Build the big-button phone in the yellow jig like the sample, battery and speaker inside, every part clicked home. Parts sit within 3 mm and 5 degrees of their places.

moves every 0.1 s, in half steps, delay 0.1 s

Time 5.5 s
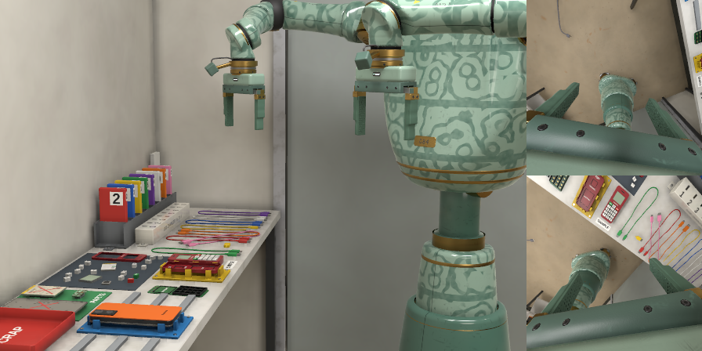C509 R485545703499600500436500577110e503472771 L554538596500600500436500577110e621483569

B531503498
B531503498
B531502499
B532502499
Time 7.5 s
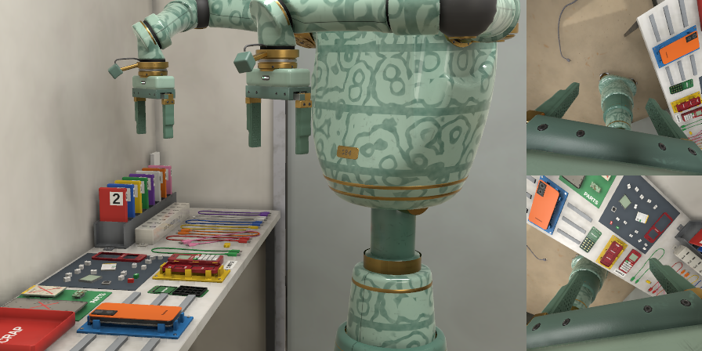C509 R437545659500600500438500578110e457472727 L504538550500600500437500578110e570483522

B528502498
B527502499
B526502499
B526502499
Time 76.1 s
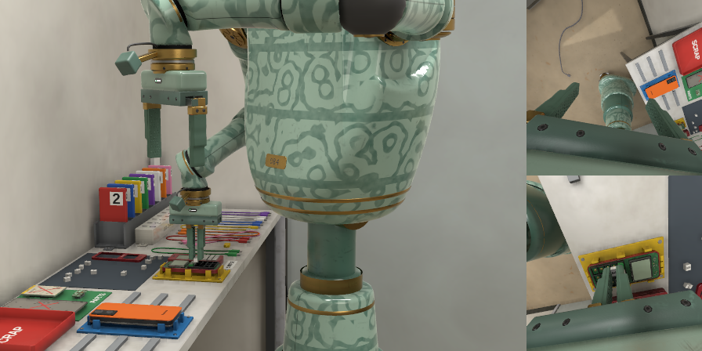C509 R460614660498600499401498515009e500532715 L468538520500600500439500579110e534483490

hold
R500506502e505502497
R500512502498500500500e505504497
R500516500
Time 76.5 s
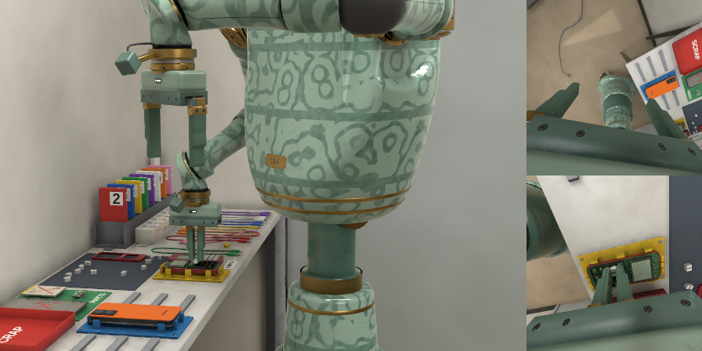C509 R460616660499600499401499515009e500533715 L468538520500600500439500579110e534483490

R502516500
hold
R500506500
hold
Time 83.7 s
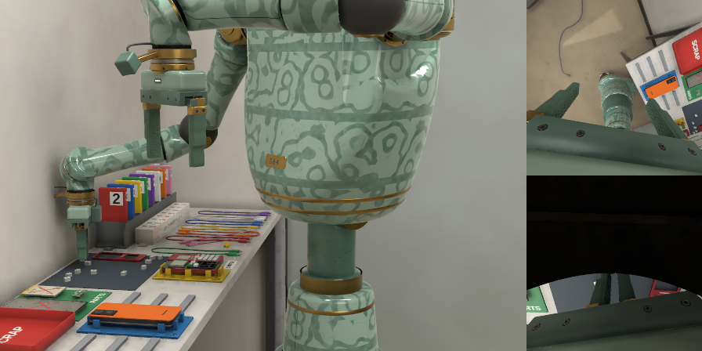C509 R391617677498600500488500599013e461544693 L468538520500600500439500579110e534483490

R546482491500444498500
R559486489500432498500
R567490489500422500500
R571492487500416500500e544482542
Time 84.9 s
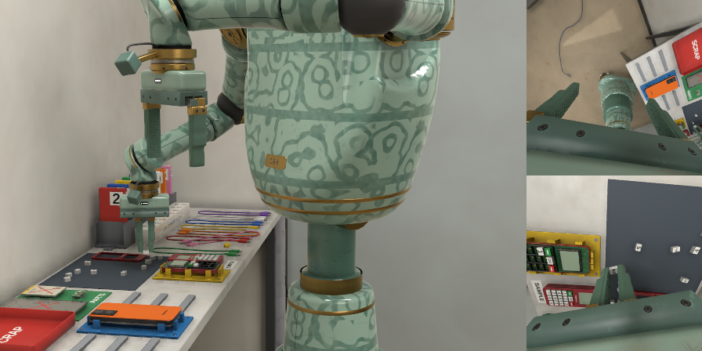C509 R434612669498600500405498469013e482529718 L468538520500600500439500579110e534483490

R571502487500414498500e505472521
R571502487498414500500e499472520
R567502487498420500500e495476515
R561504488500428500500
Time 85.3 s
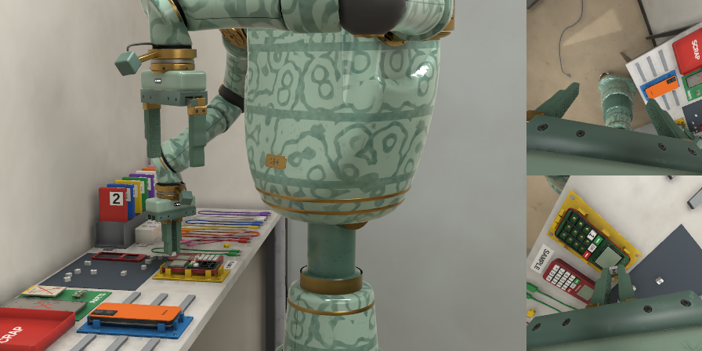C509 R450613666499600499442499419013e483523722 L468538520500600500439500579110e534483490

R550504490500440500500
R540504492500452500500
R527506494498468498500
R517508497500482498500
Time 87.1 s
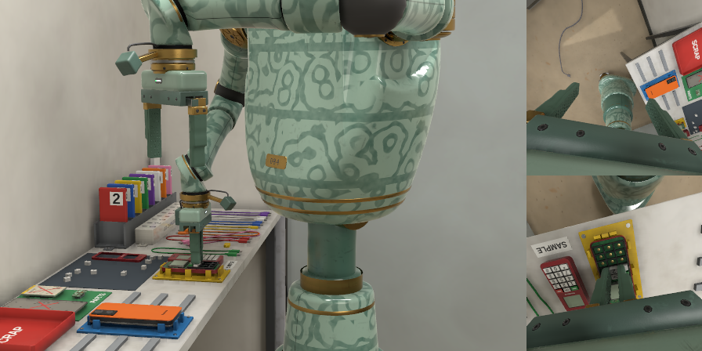C509 R461617664500600499485499401013e480523722 L468538520500600500439500579110e534483490

R500508500498500500509
hold
hold
R500502500e506504499
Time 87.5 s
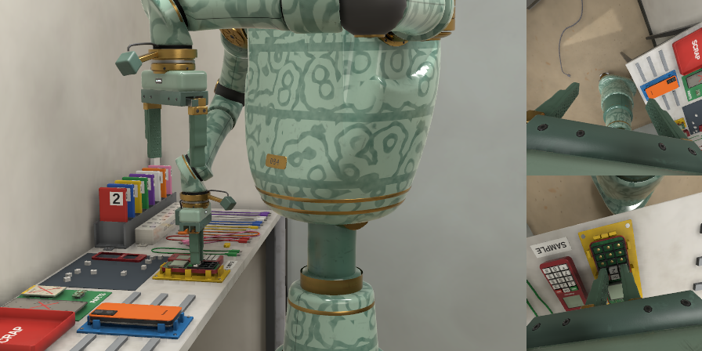C509 R461617664500600499485499401021e480523722 L468538520500600500439500579110e534483490

R500492500e504498503
R502486500e500494502
R504488501500500502500
R504494501
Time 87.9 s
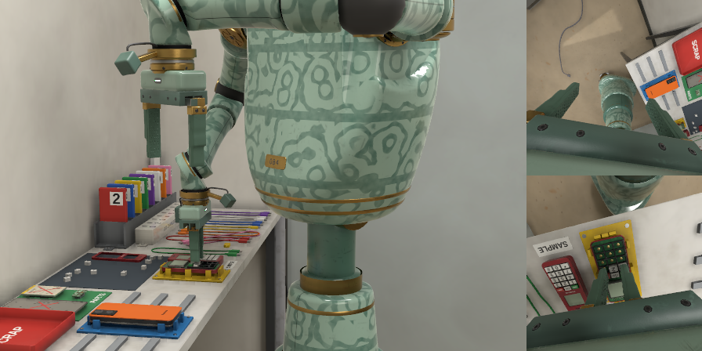C509 R461615664500600499485499401022e481522723 L468538520500600500439500579110e534483490

hold
hold
R500500500500500500478
hold
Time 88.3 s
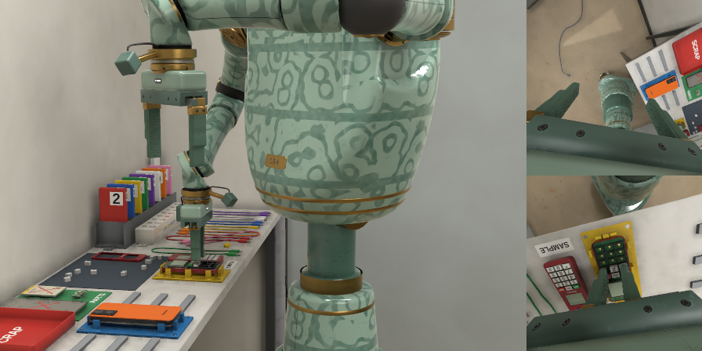C509 R461615664500600498485498401004e481522723 L468538520500600500439500579110e534483490

hold
hold
hold
R500506500
R500514500
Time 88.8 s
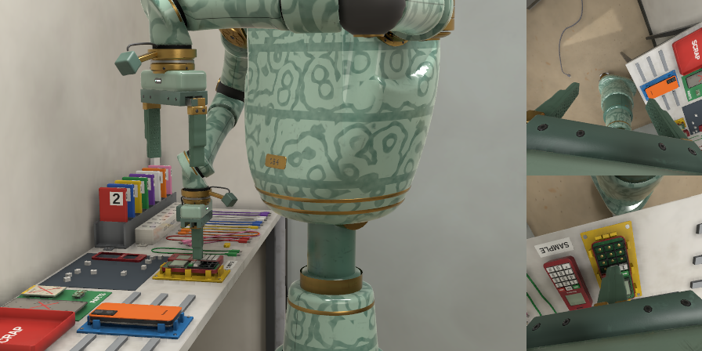C509 R461616664500600498485498401000e481522723 L468538520500600500439500579110e534483490

R502516500
R502516500
R502518500
R502520500
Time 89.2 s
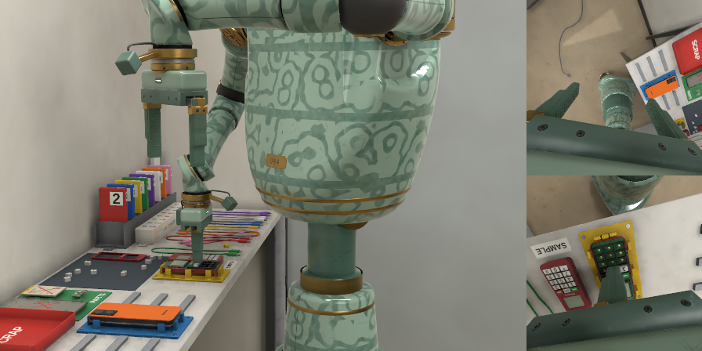C509 R461617664499600499485499401000e482523722 L469538520500600500439500579110e534483490

R502522500
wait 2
R502506500
R502494500500502498500
R500488500500506498500
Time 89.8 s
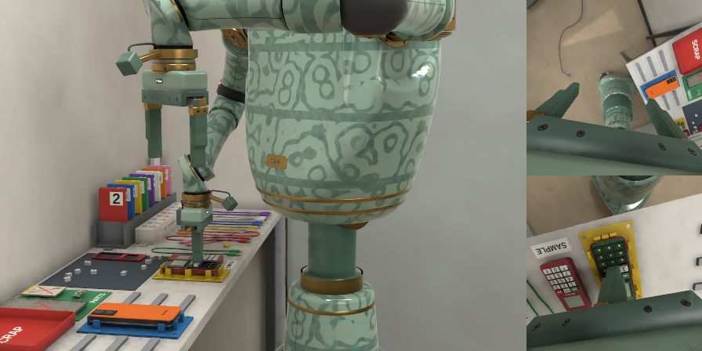C509 R461617664499600499485499401000e481523722 L468538520500600500439500579110e534483490

R498484502500512500517
R495488505500520500500
R490490509500530500500e520498503
R486492512500544500500e528502501
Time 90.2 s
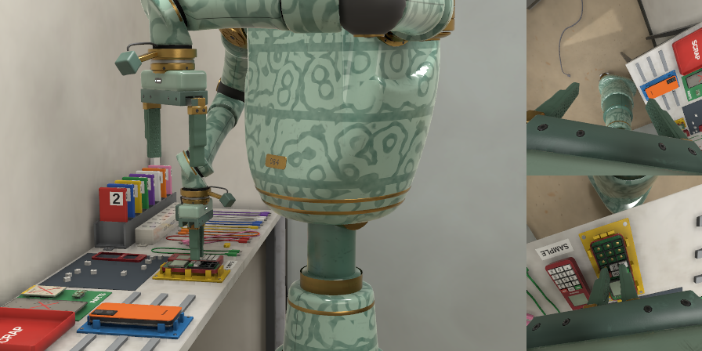C509 R460615664499600499473499404017e483522723 L468538520500600500439500579110e534483490

R483494515500554500500e531506499
R481496517500566500500e533510495
R477496518500574500500e538514492
R474496520502580500500e540516488
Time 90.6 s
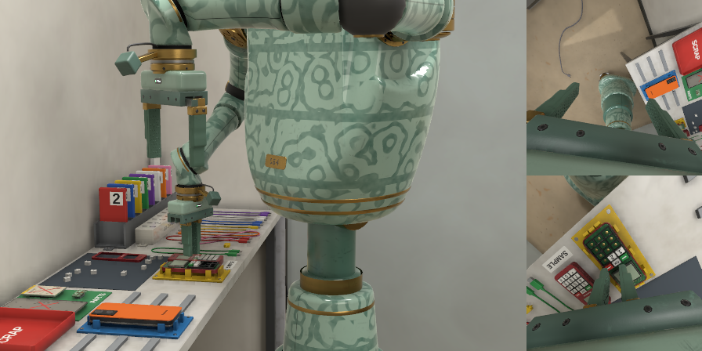C509 R456613668499600499435499424017e490524723 L468538520500600500439500579110e534483490

R474498522502582500500e539520484
R472498522500584500500e537524482
R474498522500584500500e536526480
R474498522502586500500e533526475
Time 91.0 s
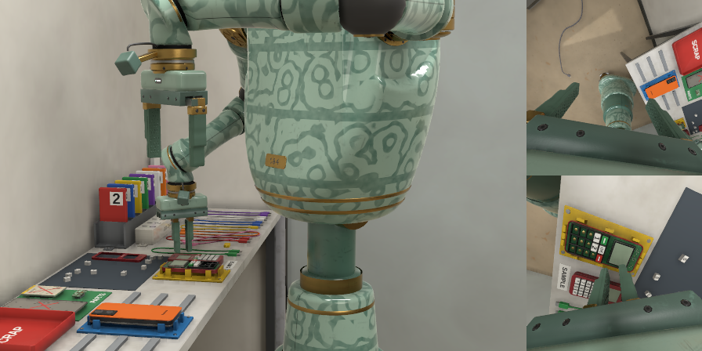C509 R450613672499600499403499475017e498529719 L468538520500600500439500579110e534483490

R472498520502584500500e527528472
R472500520500584502500
R474500520500584502500
R474500520502584500500
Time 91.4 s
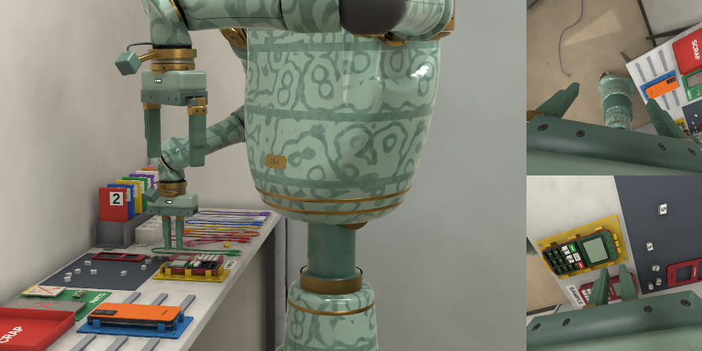C509 R444613677499600499407499537017e503534713 L468538520500600500439500579110e534483490

R472500520500584500500e510532465
R472500522500586500500e508532463
R472500522500584500500e504530462
R474502520502584500500
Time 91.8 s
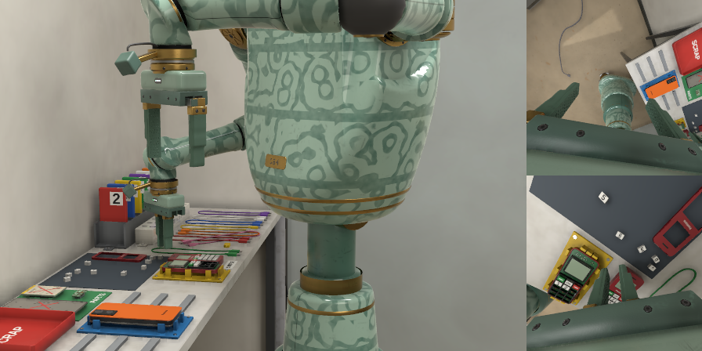C509 R439613681499600499441500580017e505539707 L468538520500600500439500579110e534483490

R474504520502584500500
R474506520500580500500
R475508518500578500500
R477510516500568500500
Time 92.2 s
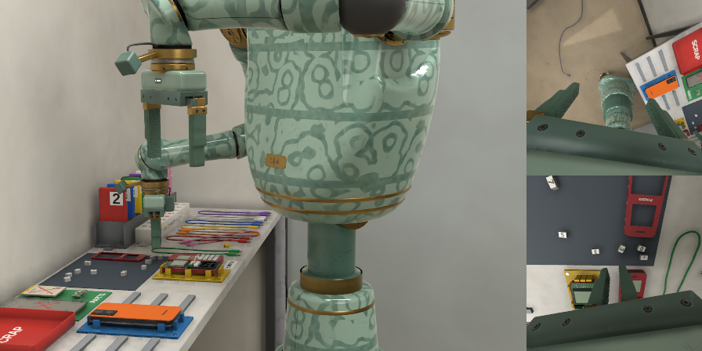C509 R432614686499600500505500600017e503546698 L468538520500600500439500579110e534483490

R482512513502558502500e491524466
R486514512502546502500e493520470
R490516509500536500500e492514476
R493518507500524500500
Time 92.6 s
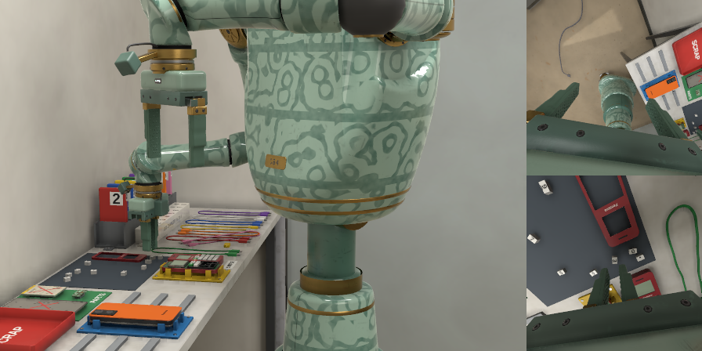C509 R429616688498600500542500591017e502550693 L468538520500600500439500579110e534483490

R495520503500514500500
R498514502
hold
hold
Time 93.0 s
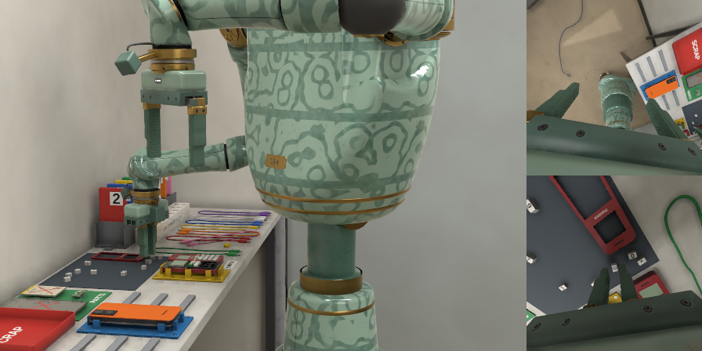C509 R427620689499600500553501585017e500551691 L468538520500600500439500579110e534483490

hold
R502506500502500500500
R502512500
R500514500
R500512500
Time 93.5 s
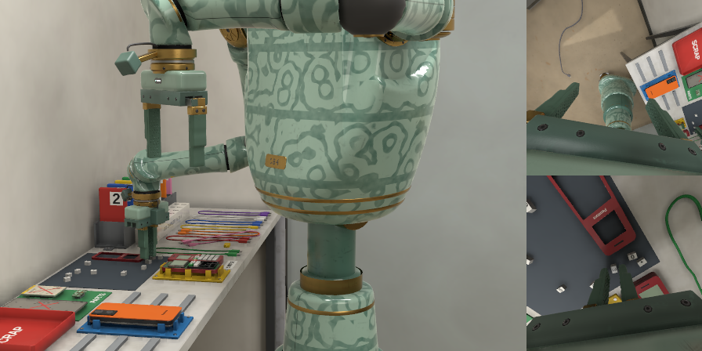C509 R428622689498600501553500585017e499552690 L468538520500600500439500579110e534483490

R500506500
R500502500500500502490
hold
hold
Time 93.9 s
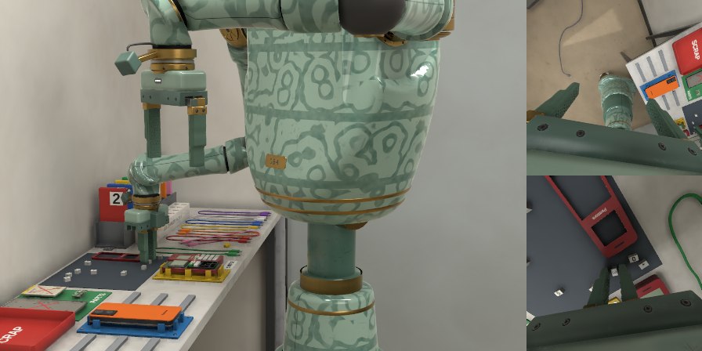C509 R427623689498600501553500585009e500552690 L468538520500600500439500579110e534483490

hold
R500498500500500500497
R500486500500500500504
R502474498
R507464497500490500500
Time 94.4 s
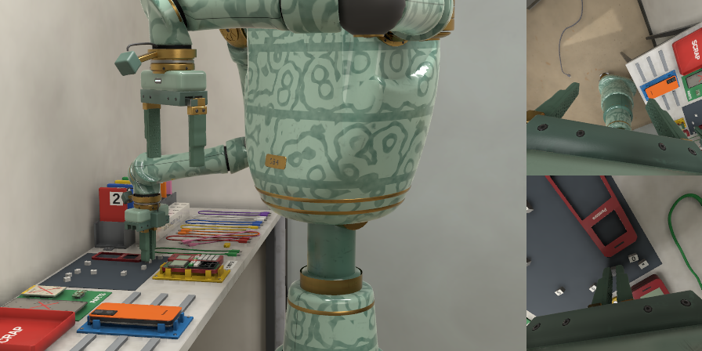C509 R427622689497600501553500585009e500551690 L468538520500600500439500579110e534483490

R513460494500478498500
R523464486500460498500
R534474477500442498500
R545484471498426500500
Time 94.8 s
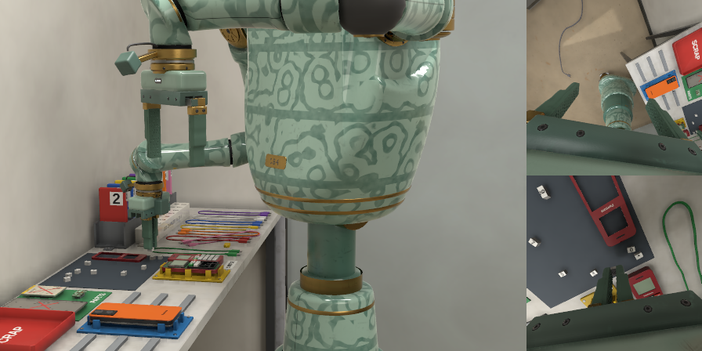C509 R430614688498600501538500592009e503549694 L468538520500600500439500579110e534483490

R550490468498416500500
R552496468500412500500
R552498468500412498500
R552500466498412498500 L500500500
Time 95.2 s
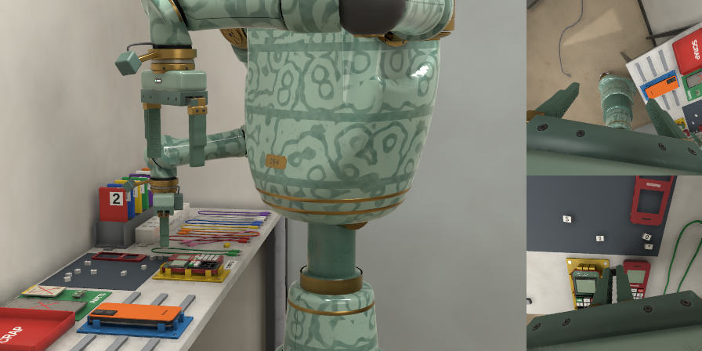C509 R442612680498600501471499596009e511540704 L468538520500600500439500579110e534483490

R552500466498412500500e513468533
R552502466498412500500
R552504468500414500500
R547504471500422500500
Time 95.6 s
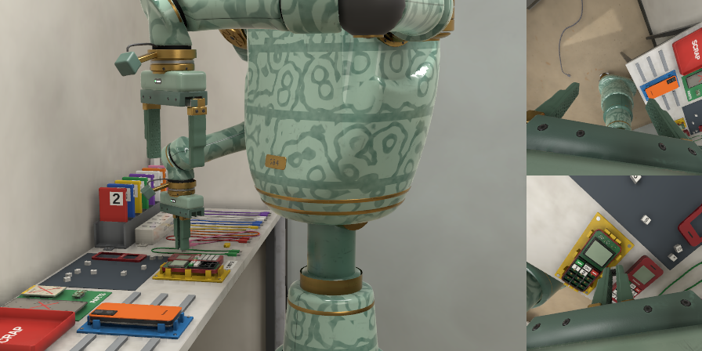C509 R452612674498600500424499565009e513535709 L468538520500600500439500579110e534484490

R539506474500434500500
R527508482498452500500
R518508491498470498500
R509506495
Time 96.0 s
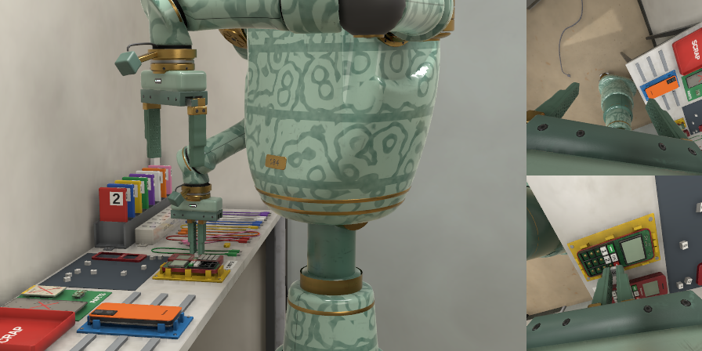C509 R460614668498600499402498521009e510530715 L468538520500600500439500579110e534483490

R502502498500496500500
hold
hold
R500506500502502500500
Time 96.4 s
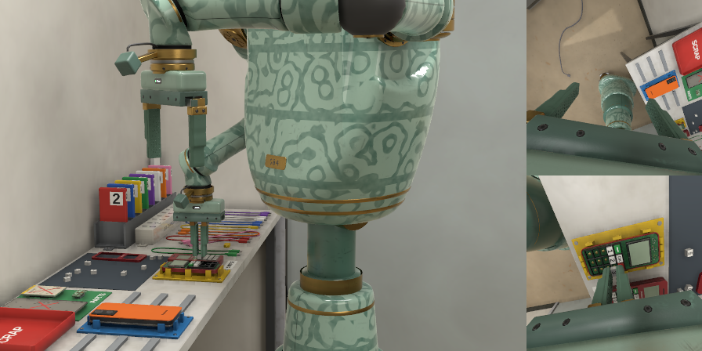C509 R462614668499600499401499515009e509530715 L468538520500600500439500579110e534483490

R498512500
R498514500
R500516500
hold
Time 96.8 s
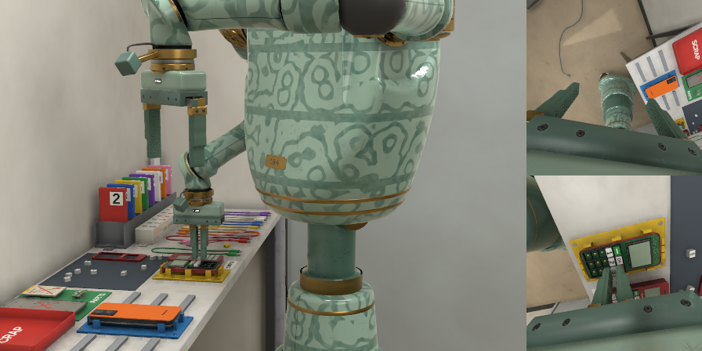C509 R461617668499600500401499515009e509532714 L468538520500600500439500579110e534483490

hold
hold
R500506500500500498510
R500506500500500500509
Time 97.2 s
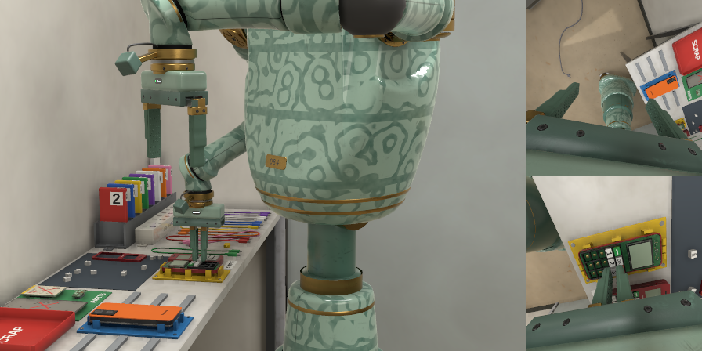C509 R461617668499600500401499515010e509532714 L468538520500600500439500579110e534483490

hold
hold
R496504499
R498496500
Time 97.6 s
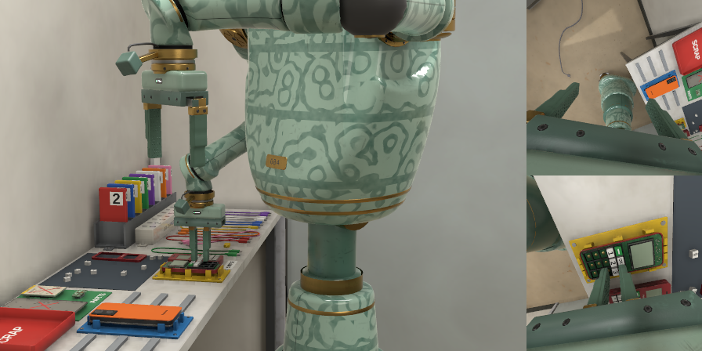C509 R462617668498600500401498515017e509531714 L468538520500600500439500579110e534483490

R498488500e504498499
R498486502e504496501
R500490502e502496502
Re500498502
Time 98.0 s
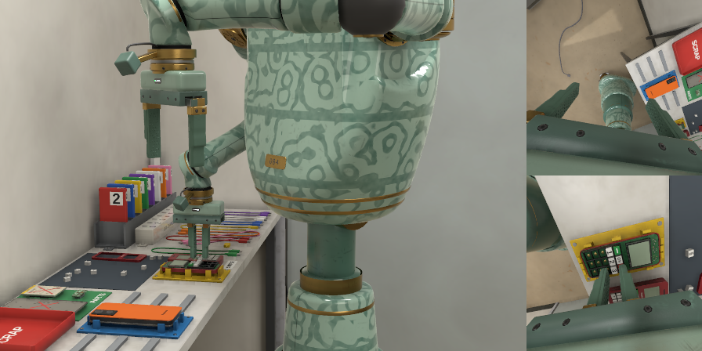C509 R461615668498600500401498516018e510531714 L468538520500600500439500579110e534483490

hold
R500500500498500500483
hold
hold
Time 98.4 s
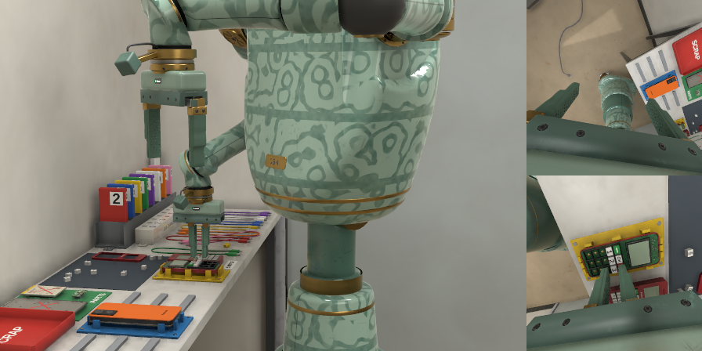C509 R461615668498600499401499516000e510531715 L468538520500600500439500579110e534483490

hold
hold
R500506500
R500512500
R500516500
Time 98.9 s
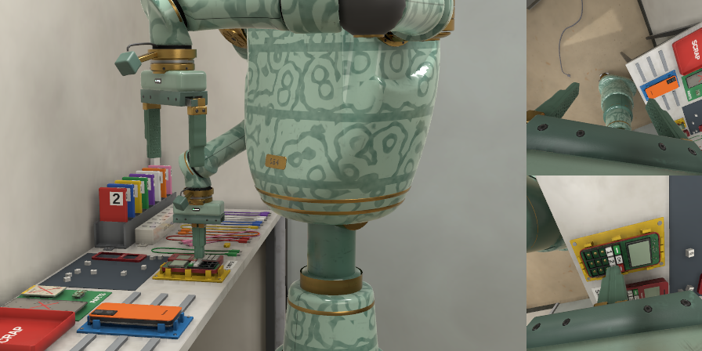C509 R461616668498600499401499516000e510531714 L468538520500600500439500579110e534483490

R502516500
R502516500
R502518500
hold
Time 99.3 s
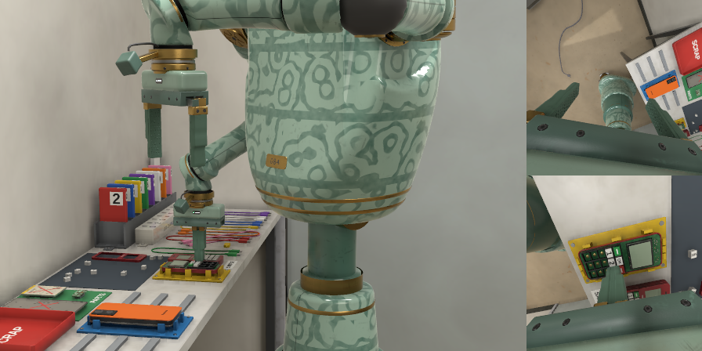C509 R461617668498600499401498515000e510531714 L469538519500600500439500579110e534483490

R502520500500500498500
hold
hold
R500506500
R498492500500502498500
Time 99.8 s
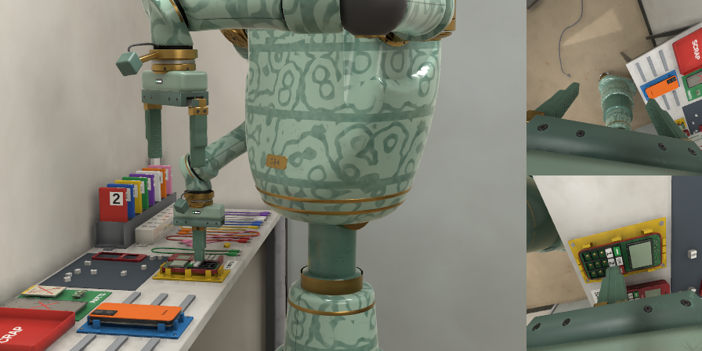C509 R461617668498600499401498515000e510531714 L468538519500600500439500579110e534483490

R488482500500508500500
R474478500500518500521
R451484500500534500500
R425488502500550500500e475540469
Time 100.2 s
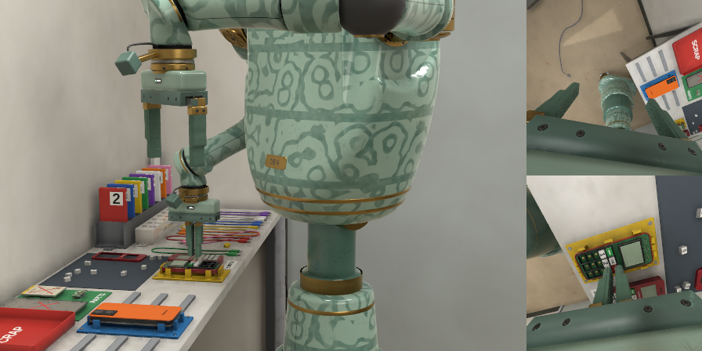C509 R456614668498600499404499529021e508533713 L468538520500600500439500579110e534483490

R404492502500564500500e462550457
R392494502500572500500e447554451
R390496502500574500500
R390498502500574500500
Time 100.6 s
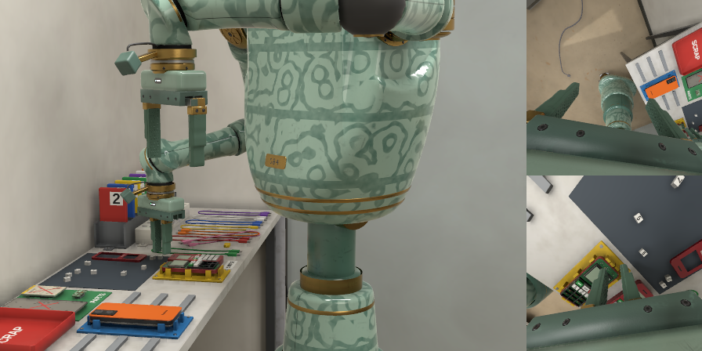C509 R434613668499600500430499572021e497544703 L468538520500600500439500579110e534483490

R388498502500574500500
R388500502502576502500
R388502502502576502500
R390506502500574502500
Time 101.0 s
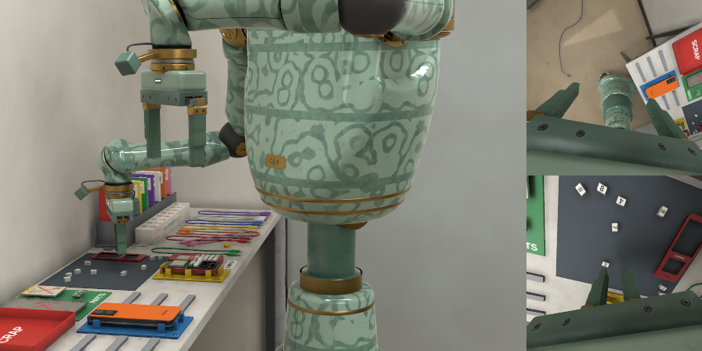C509 R410613669498600500480499598021e479551691 L468538520500600500439500579110e534483490

R400510502500566502500
R416518502502556500500
R441528502502540502500
R465532502502524502500
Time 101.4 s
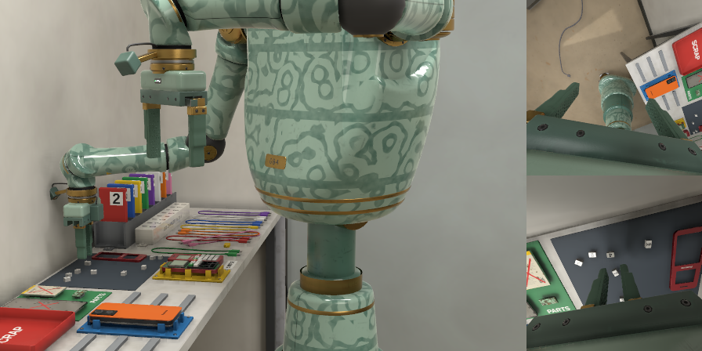C509 R392616669499600500519500598021e466551682 L468538520500600500439500579110e534483490

R486522502502510502500
hold
R502502502
hold
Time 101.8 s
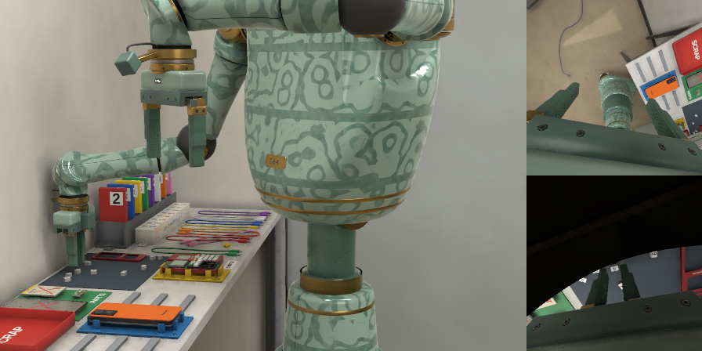C509 R389619669498600501526500597021e461550679 L468538520500600500439500579110e534483490

R502502500500500500500
R500508500
R502514500
R502514500
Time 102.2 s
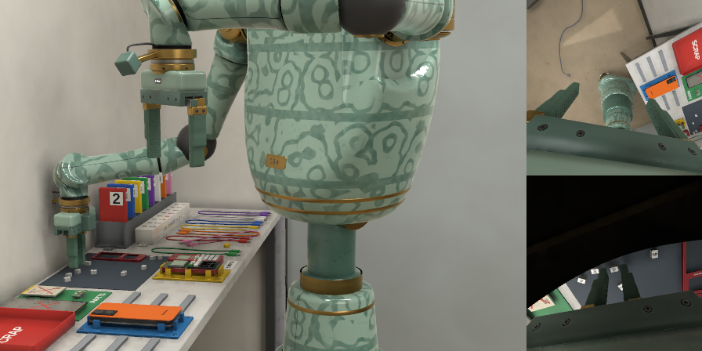C509 R389621669498600501526500597021e461550679 L468538520500600500439500579110e534483490

R502512500
R500508500
R500502500500500500488
hold
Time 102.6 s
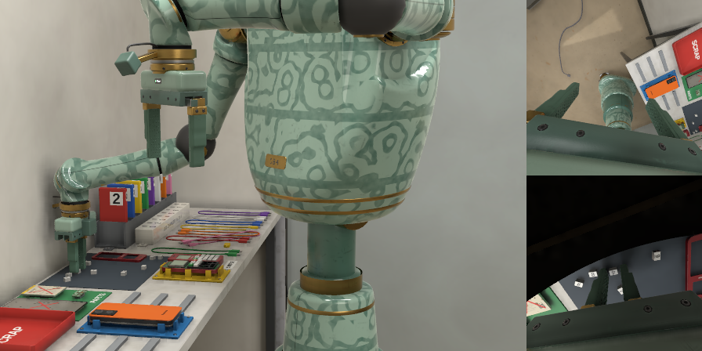C509 R389623669498600501526500597019e460550678 L468538520500600500439500579110e534483490

hold
R500500500
R500498500
R500486500500500500496
R502474500
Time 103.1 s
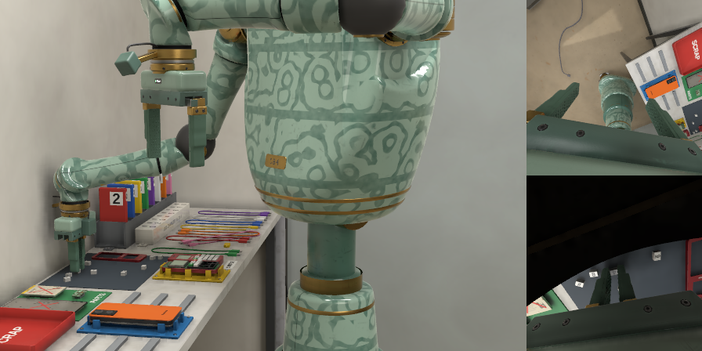C509 R389622669498600501526500597013e461550679 L468538520500600500439500579110e534483490

R506470501500496500500
R510472500500488500500
R516476499500478500500
R525478496500468500500
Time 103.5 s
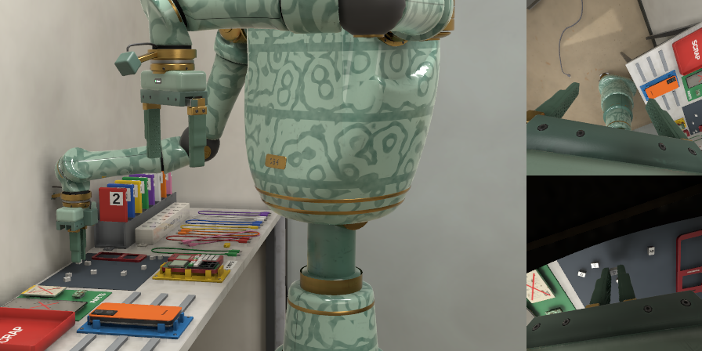C509 R391616669497600501517500598013e464551681 L468538520500600500439500579110e534483490

R537482496500456498500
R545486495500444498500
R556488495500432500500e543498535
R562490492500422500500
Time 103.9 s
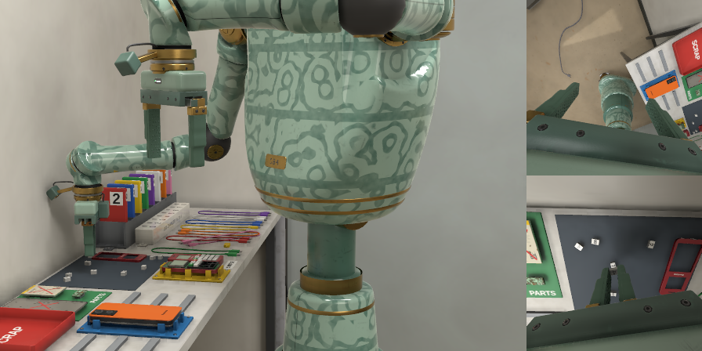C509 R401613668497600501477499597013e472551688 L468538520500600500439500579110e534483490

R566494493500418498500
R564496492500418498500
R564498492498418498500
R566500493500418498500
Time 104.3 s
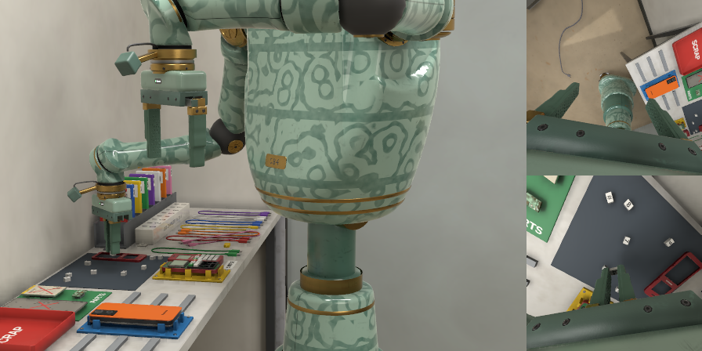C509 R415612666498600500425498566013e480547698 L468538520500600500439500579110e534483490

R566500493500418498500e532476540
R564500490500418500500
R564500490498418500500
R566500493500416498500
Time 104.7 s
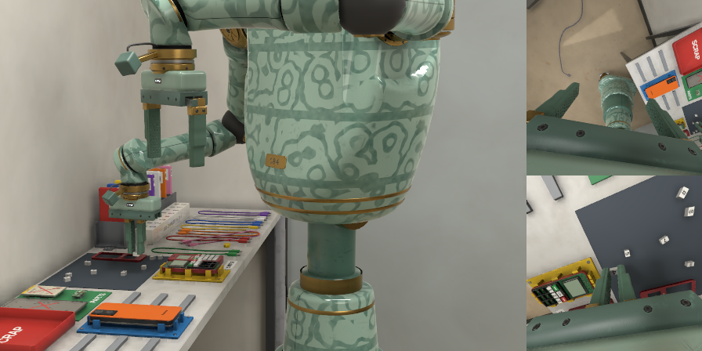C509 R429612664498600500401498511013e486541707 L468538520500600500439500579110e534483490

R564500492500418498500e512468536
R564500490500418500500e511470532
R564502490498418500500e507468532
R564502492498418498500e499466530
